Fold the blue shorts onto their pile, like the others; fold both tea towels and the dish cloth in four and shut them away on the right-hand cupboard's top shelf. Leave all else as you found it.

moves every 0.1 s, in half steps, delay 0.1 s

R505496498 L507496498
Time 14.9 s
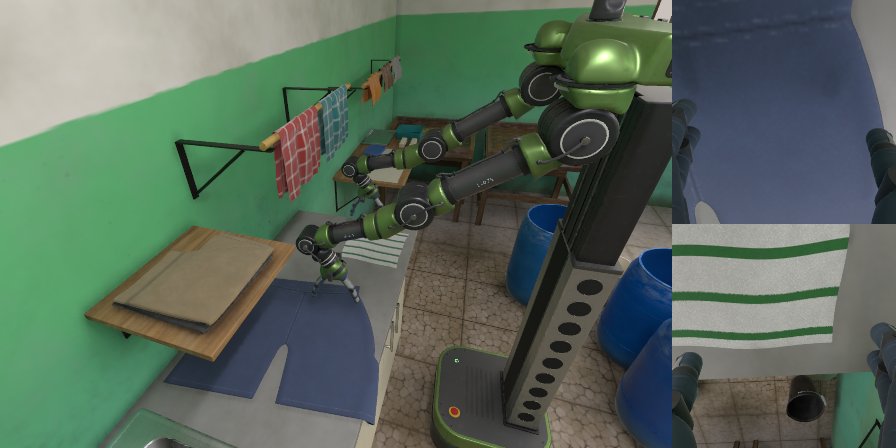C534 R525709575500600500405500532126t500425646i512574647m488574647e586623552 L488715456500600500595500469126t500575645i512426647m488426647e547620442

R502500501502500505500 L503498499502500507500
R497508501505500515500 L502498501505500515500
R499512502509500523500 L504502501509500523500
R499514502510500530500 L500500504510500530500
R497514503511500534500 L496502505512500535500
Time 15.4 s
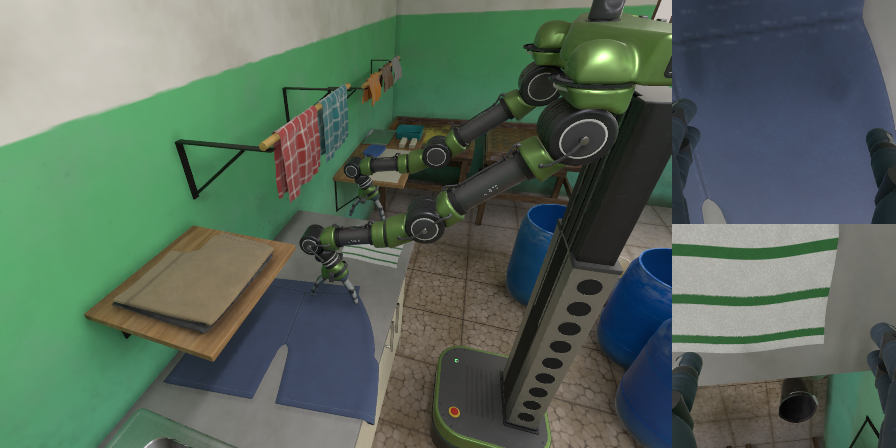C534 R524711575491600503405491531126t500425646i512574647m488574647e590629551 L487715457491600503595509469126t500575645i512426647m488426647e555630440

R501508503511500538500 L498494506513500539500
R509496499512500541500 L505486504513500539500
R519484496514500542500 L514476503512500541500
R523478496515500540500 L519472501512500541500
R523478496515500540500 L519470501512500541500
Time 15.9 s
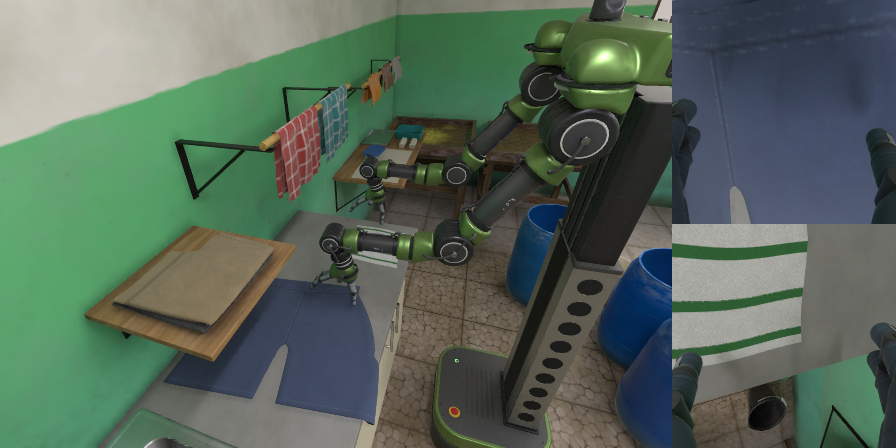C534 R525711576463592512413461529126t500425646i512574647m488574647e609646545 L487713458464592512588538471126t500575645i512426647m488426647e574647435

R523478496513500539500 L518470498515500540500
R531468492512500541500 L527462495515500540500
R541452488512500541500 L540448490514500542500
R551440483514500542500 L552436488514500542500
R556436481514500542500 L557430485514500542500
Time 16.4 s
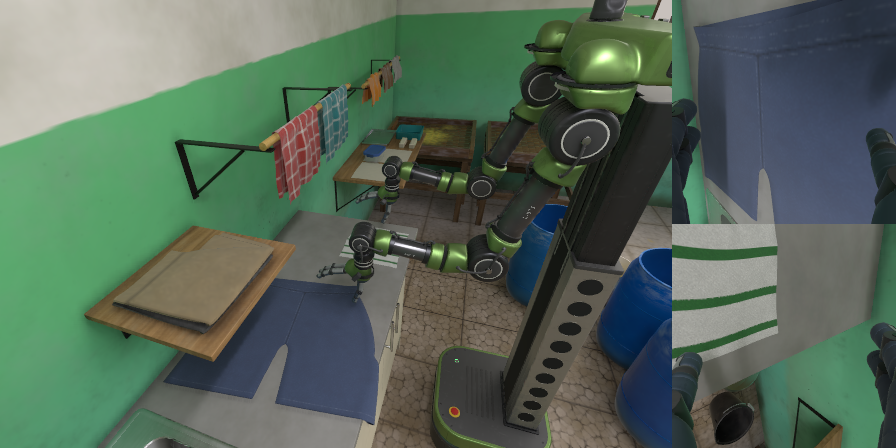C534 R530703574438576520428434524126t500425646i512574647m488574647e631657537 L492704458438575521571566476126t500575645i512426647m488426647e596657429

R558436482514500542500 L557430485514500542500
R556434481514500542500 L557430485512500541500
R554434482514500542500 L555432485512500541500
R554436482514500542500 L555432485512500541500
R556434481513500539500 L557430485515500540500
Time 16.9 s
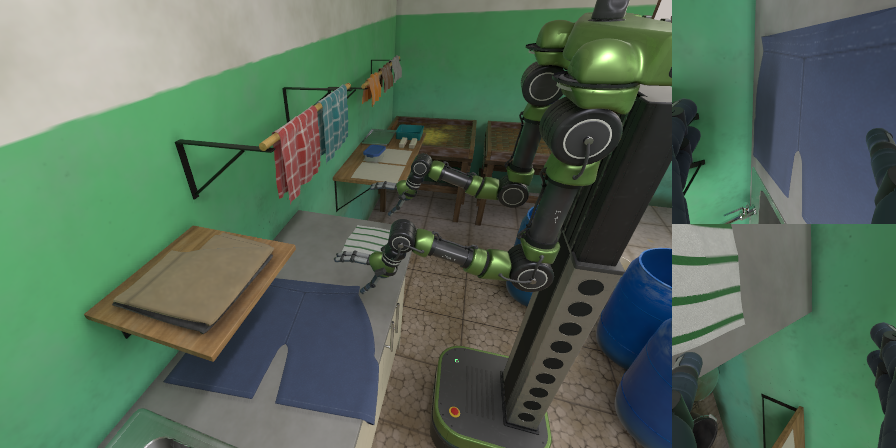C534 R542688571418550527452413516126t500425646i512574647m488574647e656661527 L504689454418550527548586484126t500575645i512426647m488426647e621661422

R559430480513500539500 L561428485513500539500
R562426477512500537500 L565426482514500537500
R564424477512500537500 L565424482512500537500
R564424477514500537500 L565424482514500537500
R562424478513500539500 L564426484513500539500
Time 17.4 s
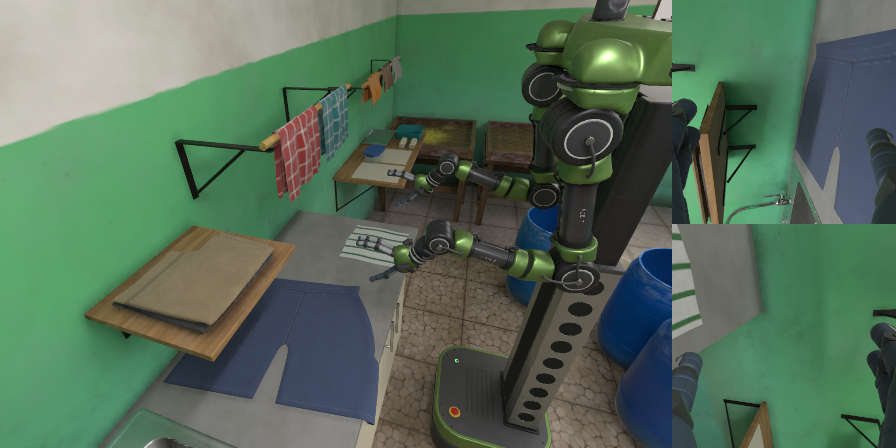C534 R555672566408523531479403507126t500425646i512574647m488574647e678658518 L517672451408523531521597493126t500575645i512426647m488426647e645658417

R562426477513500539500 L565426482513500539500
R560428478512500537500 L562428483512500537500
R545446483509500527500 L545446487509500527500
L524470492
R507490498
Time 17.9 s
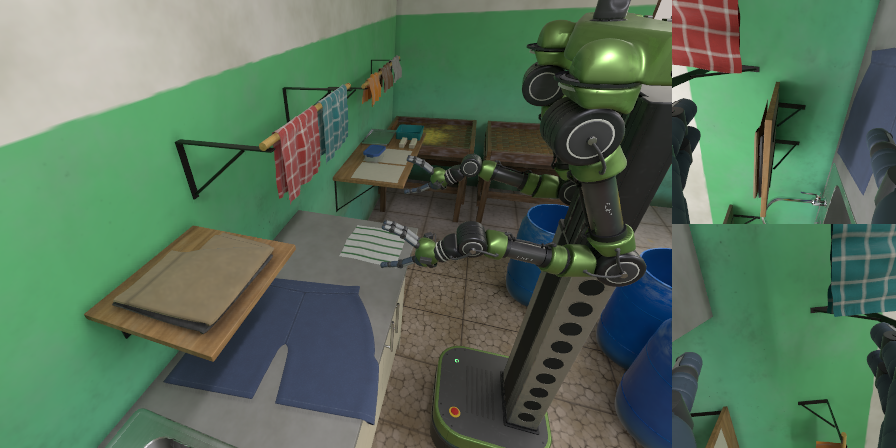C534 R566658562405497531502400499126t500425646i512574647m488574647e697650508 L529658448405497532498600501126t500575645i512426647m488426647e666650413

hold
hold
hold
hold
R499528502506496489500 L482490491513492501500
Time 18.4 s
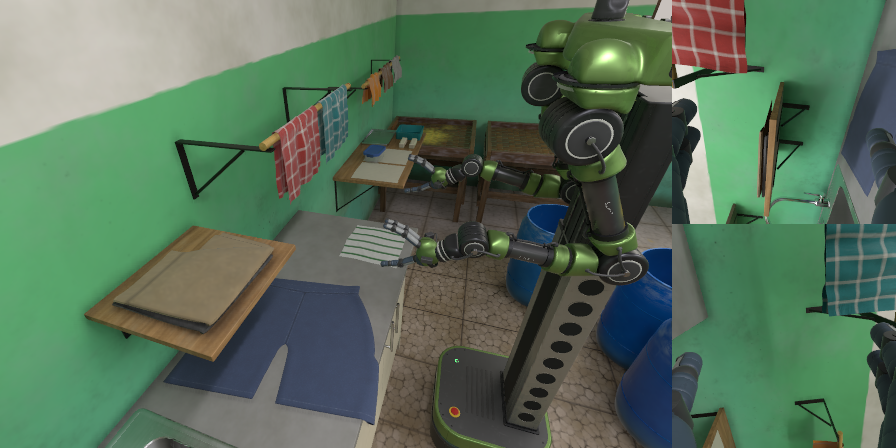C534 R567656562405495531505400498126t500425646i512574647m488574647e698649507 L529656447405495531495600502126t500575645i512426647m488426647e667649413

R496556505514490480500 L460480483526486499500
R495576507518484470500 L443474476536482496500
R495580507518482468500 L438472472538480495500
R499576504517482468500 L439470470540480496500
R504574501517480468500 L439468468539482498500
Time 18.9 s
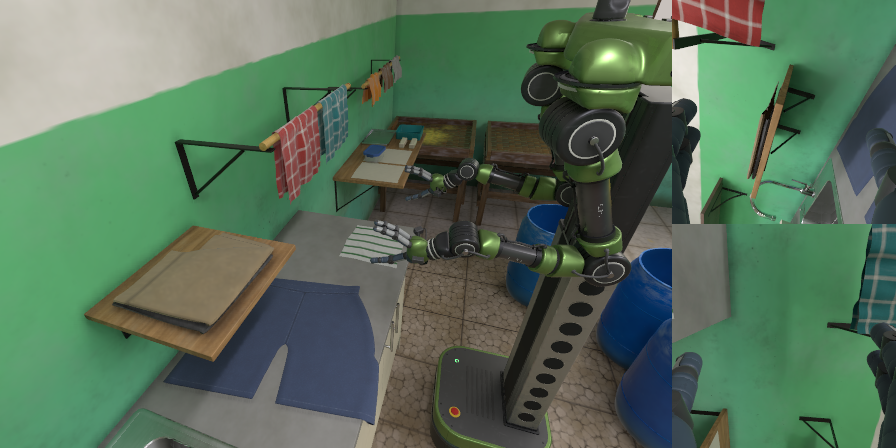C534 R566669562403508523489401488126t500425646i512574647m488574647e694651507 L520652443402491519496597522126t500575645i512426647m488426647e661653416

R511572500515480467500 L442468467539482498500
R513568499512478468500 L445466464539482498500
R519568496510478468500 L445464464542484497500
R521568495510476468500 L444464462542486497500
R524568494508474467500 L444464462542486497500
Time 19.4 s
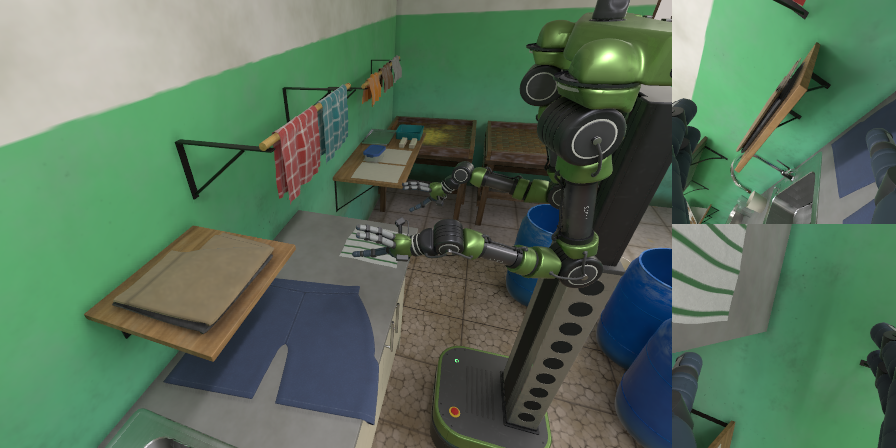C534 R569686562405530509469409474126t500425646i512574647m488574647e689653507 L507644435401490503493586550126t500575645i512426647m488426647e648657421

R526570493506472468500 L445462460541486499500
R533572493504472467500 L447458460541486499500
R537572493503470469500 L447456459541488499500
R540572492501470468500 L450454457542490497500
R542574490499468470500 L451454456542492497500
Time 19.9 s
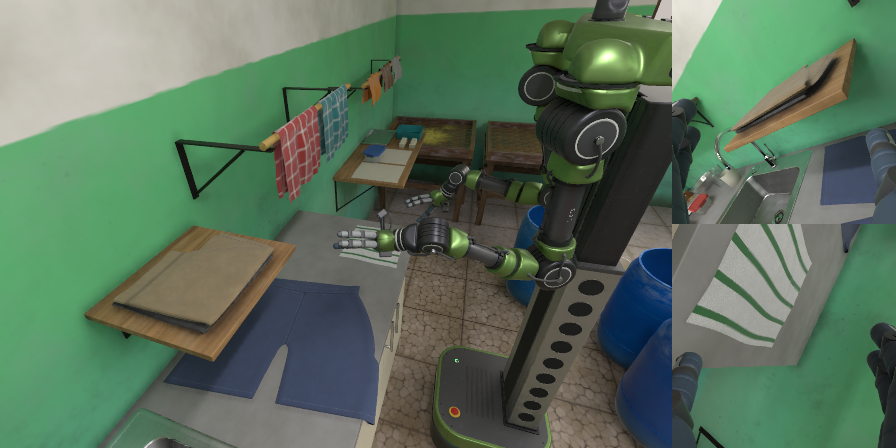C534 R575702560415552491455419462126t500425646i512574647m488574647e684655507 L494636426401493491488567574126t500575645i512426647m488426647e633660422

R546576492498468471500 L452450456541492499500
R548578491495466473500 L454450457541492499500
R553578490493466474500 L456446458541494499500
R555576491491466473500 L461444457539496498500
R557576490490466475500 L463442456539498500500
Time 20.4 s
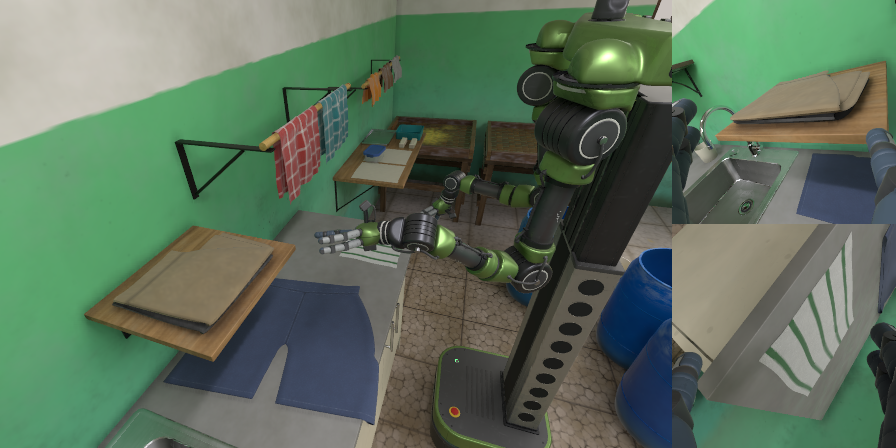C534 R584718558430566472450427453126t500425646i512574647m488574647e678657508 L485627417401498484485543589126t500575645i512426647m488426647e618661421

R557572490487464478500 L465442457539498500500
R560570489484464479500 L468440456539500500500
R561566491484464481500 L471436457537500499500
R564562490483464483500 L475434458535502498500
R562558489480464484500 L477434459535504498500
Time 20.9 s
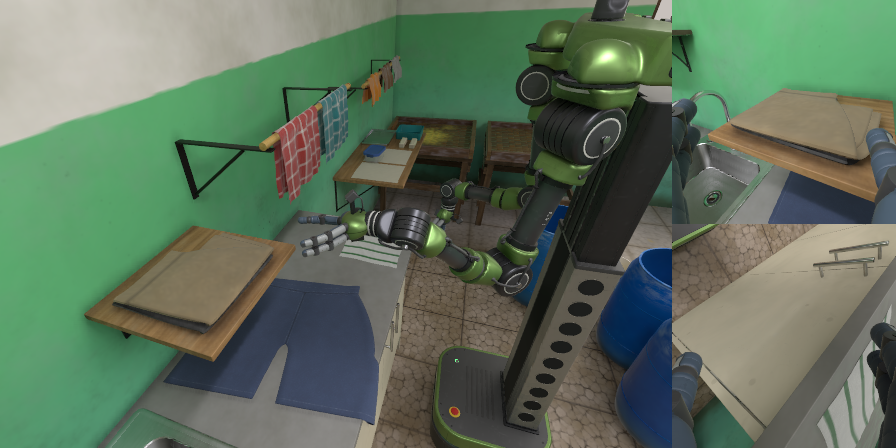C534 R597734555453572449452431447126t500425646i512574647m488574647e670659512 L476614408401504484485516598126t500575645i512426647m488426647e602659417

R563550487480464486500 L481430461535504498500
R563544487477464487500 L483430461533506498500
R564534488476466491500 L487428461530506499500
R564526488475466493500 L491426462530508499500
R563518486474466495500 L496424464530508499500
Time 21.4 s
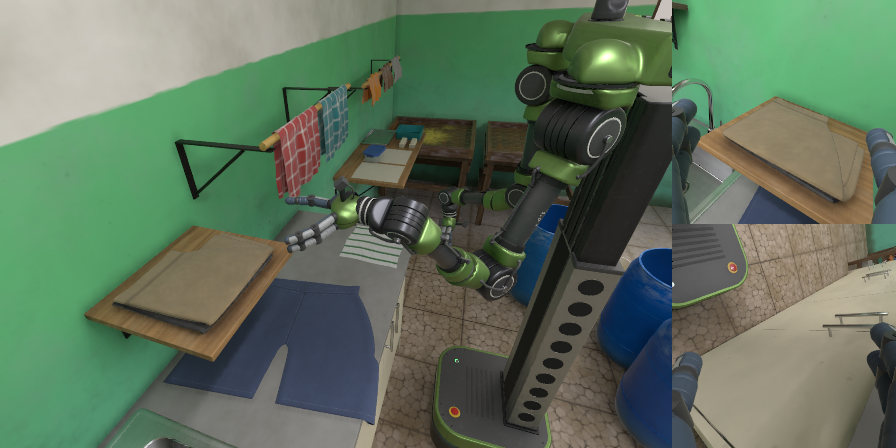C534 R613745551479564426460425447126t500425646i512574647m488574647e663661518 L471598398401510490489489599126t500575645i512426647m488426647e589654410

R559510486474468496500 L499428468527508497500
R542504490482478497500 L502450477518506498500
hold
R508498501498496499500 L503490497
hold
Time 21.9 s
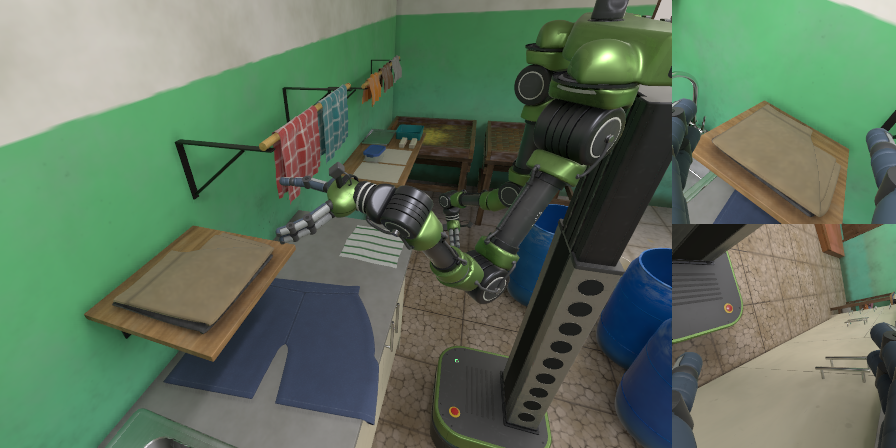C534 R622747549494553415467419452126t500425646i512574647m488574647e659661523 L470587393401513497493474596126t500575645i512426647m488426647e580649402

R502500501
hold
hold
L504498501
R503502499 L506498502
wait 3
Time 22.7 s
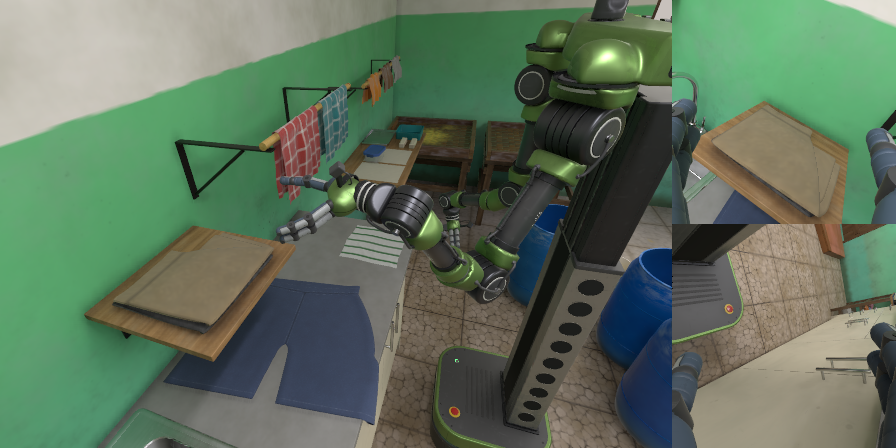C534 R622747549494553415467419451126t500425646i512574647m488574647e659661523 L470587393401513496493474596126t500575645i512426647m488426647e580649402

R476480512504514500500t500501500 L501510515501502498500t500499500i500501500m500501500
R451462522508530501500t500505502i500496501m500496501 L499524532500504496500t500494502i500504502m500504502
R430444531510542502500t500502500i500497500m500497500 L496534545499504491500t500497500i500503500m500503500
R428436532508544501500t500508503i500494502m500494502 L497536548499506491500t500492503i500506502m500506502
R428430532506546500500t500501499i500499499m500499499 L498534551499506491500t500500499i500501499m500501499
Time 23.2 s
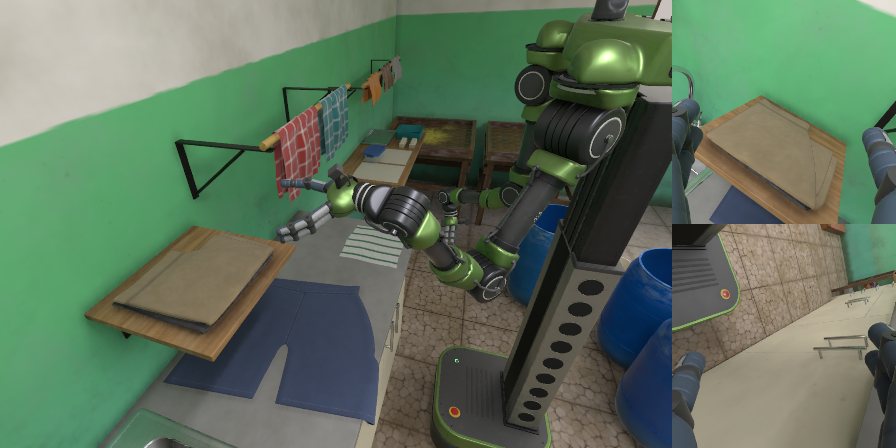C534 R617743551485556418462420453126t500427646i512572647m488572647e659661522 L470590397401514498494474596126t500572646i512428647m488428647e581650404

R428428532506546502500t500506502i500495502m500495502 L501536549499506491500t500493501i500504501m500504501
R429428535505546504500t500518503i500485503m500485503 L501536549499506491500t500482503i500514503m500514503
R429428535503546503500t500501499i500499499m500499499 L502536550499506491500t500499499i500501499m500501499
R428430537501546503500t500506501i500495501m500495501 L502536550499506491500t500495501i500505501m500505501
R428432537500546504500t500491496i500506497m500506497 L504538551497506490500t500508496i500495497m500495497
